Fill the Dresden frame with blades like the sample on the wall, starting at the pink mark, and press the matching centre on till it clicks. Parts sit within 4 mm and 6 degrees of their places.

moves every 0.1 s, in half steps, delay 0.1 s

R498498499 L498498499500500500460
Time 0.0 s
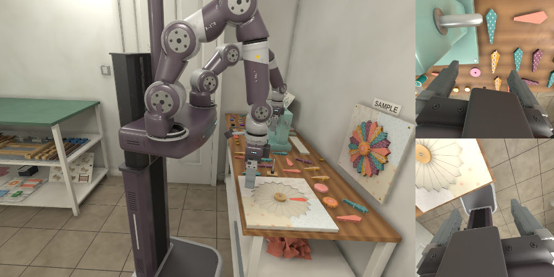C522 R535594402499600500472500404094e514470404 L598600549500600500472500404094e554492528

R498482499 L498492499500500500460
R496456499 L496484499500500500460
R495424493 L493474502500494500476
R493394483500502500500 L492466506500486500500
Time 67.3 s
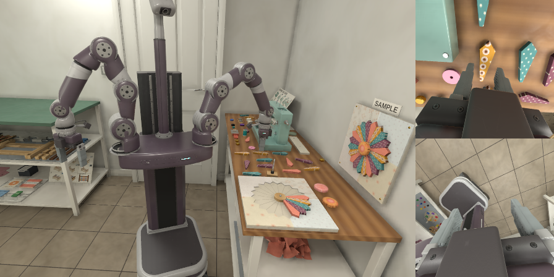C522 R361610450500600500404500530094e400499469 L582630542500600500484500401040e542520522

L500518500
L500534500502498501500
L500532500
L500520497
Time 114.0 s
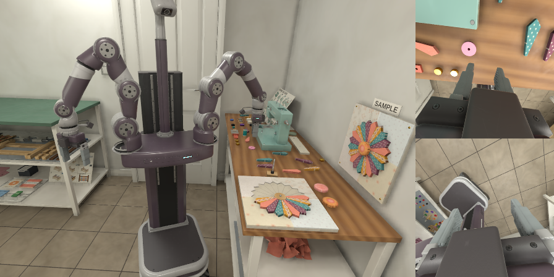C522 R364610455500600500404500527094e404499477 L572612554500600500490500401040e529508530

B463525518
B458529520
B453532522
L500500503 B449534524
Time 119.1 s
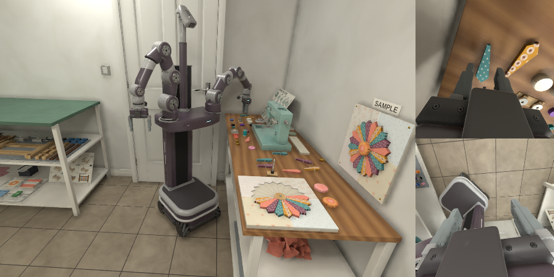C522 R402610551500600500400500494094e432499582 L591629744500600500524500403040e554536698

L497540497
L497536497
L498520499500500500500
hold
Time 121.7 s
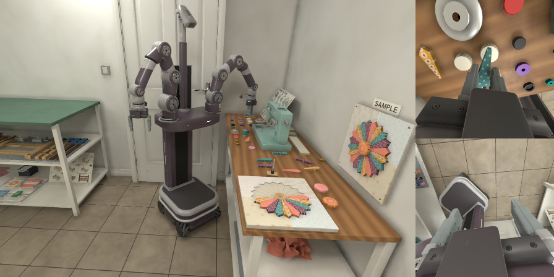C522 R402610551500600500400500494094e432499582 L591621683500600501432501426024e548512663

L493500370497558500500
L493500370497556500500
L492500369497554500500
L489500372497552500500
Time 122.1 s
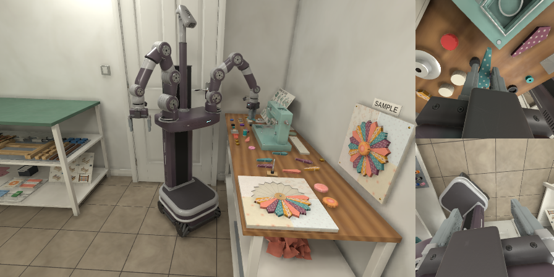C522 R402610551500600500400500494094e432499582 L590621658500600501410501457024e546510650

L488500370496550502500
L488500370496548502500
L486500372497544500500
L485500371497538500500
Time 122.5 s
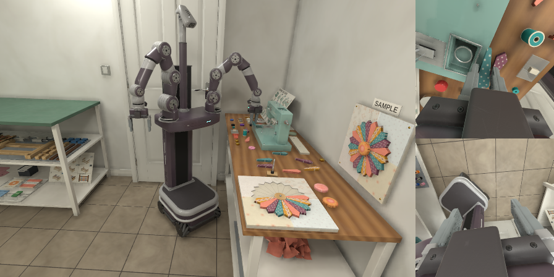C522 R402610551500600500400500494094e432499582 L587621626500600501400500496024e545509637

L483500372497526500500
L482500374497516500500
L481500372497508500500
L479500371
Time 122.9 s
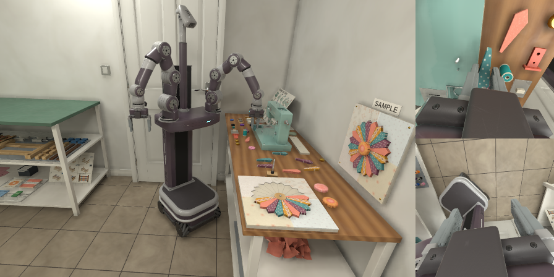C522 R402610551500600500400500494094e432499582 L583621602501600501401501510024e544512624

L478500373
L476500371
L475500373
L475500376
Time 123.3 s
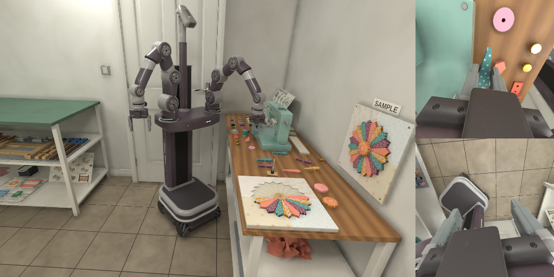C522 R402610551500600500400500494094e432499582 L578621574500600501401500511024e544517609

L476500387
L477500404
L484500433
L490500457
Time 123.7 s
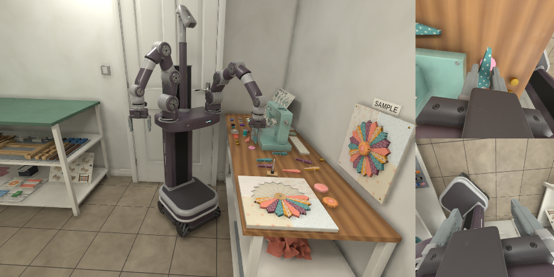C522 R402610551500600500400500494094e432499582 L572621550500600501401500511024e543524598

L494500482
hold
hold
hold
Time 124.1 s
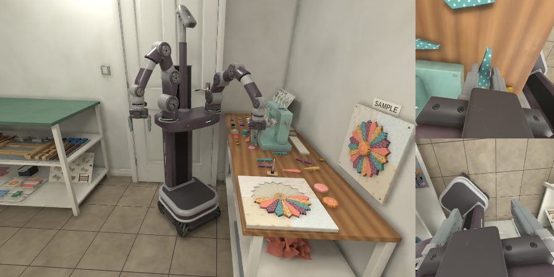C522 R402610551500600500400500494094e432499582 L572621548500600500401500511024e542525597

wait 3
L502500504
hold
hold
L499498502
hold
B502499499
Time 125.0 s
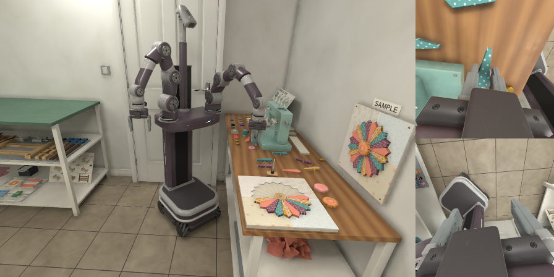C522 R402610551500600500400500494094e432499582 L572621548500600500401500511024e542525597

B508494497
B517488494
B525482492
B532476489
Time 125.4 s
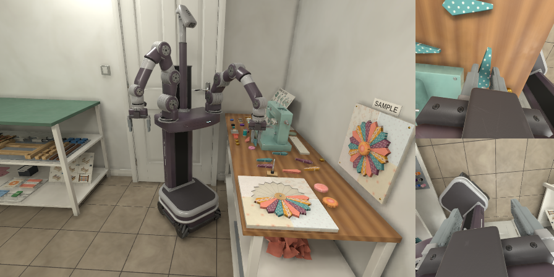C522 R401610546500600499400500495094e432499575 L571621541500600499401500512024e542525587

B539471486
B545467484
B549464483
B551462482
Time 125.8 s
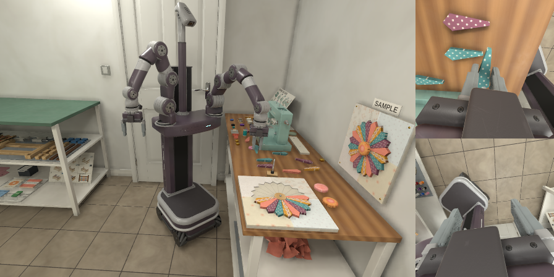C522 R398610526500600500400500500094e429499552 L567621514500600500401500516024e541525560

B553461481
B552461482
B551462482
B548464483
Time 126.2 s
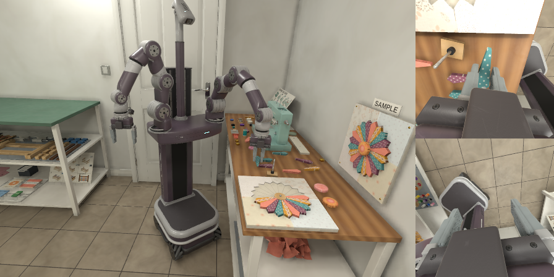C522 R392610501500600500400500505094e425499526 L561622479500600500402500522024e537525527

B544468485
B537472487
B531477489
B524483491
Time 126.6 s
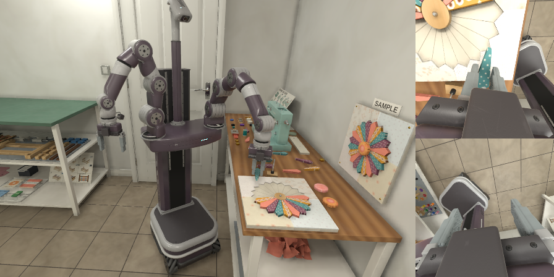C522 R386611479500600500401500510094e421499506 L553622449500600500404500526024e532524503

B516489494
B507495498
hold
hold
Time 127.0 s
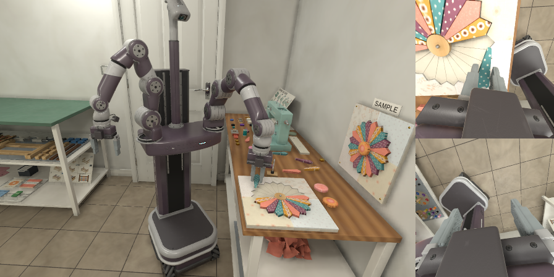C522 R385610475500600500401500511094e420499501 L552621443500600500404500527024e531524497

hold
hold
L500502497500490500500
L503504497500478500500
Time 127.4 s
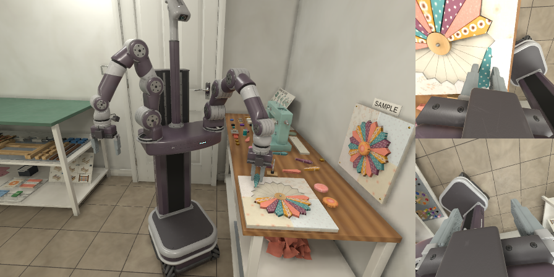C522 R385610475500600500401500511094e420499501 L552621443500600500404500526024e532525497

L504508495500462500500
L505512491500444500500
L507510485498428499500
L507506482498418499500
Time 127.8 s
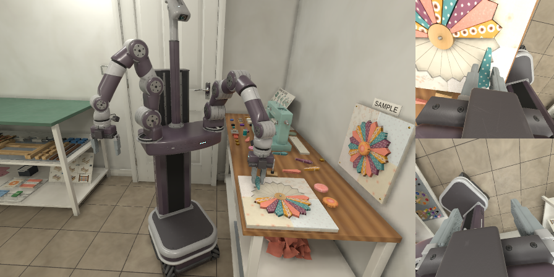C522 R385610475500600500401500511094e420499501 L553624441500600500401500484024e533528494

L506502484498416499500
L507500485500416500500
L509498484497416500500
L509500484497414500500
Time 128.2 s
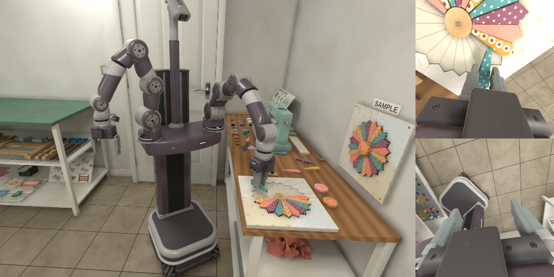C522 R385610475500600500401500511094e420499501 L554624437500600500426500433024e534530492

L506502484500416500500
L506508487500422500500
L505514488498436499500
L505516491498454499500
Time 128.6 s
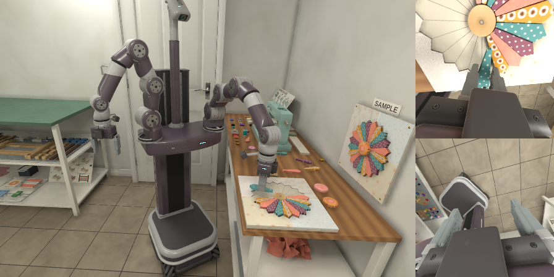C522 R385610475500600500401500511094e420499501 L556626434500600500478500402024e535534489

L503514497498472499500
L501508498497488500500
L499504502
L500500503500500500500
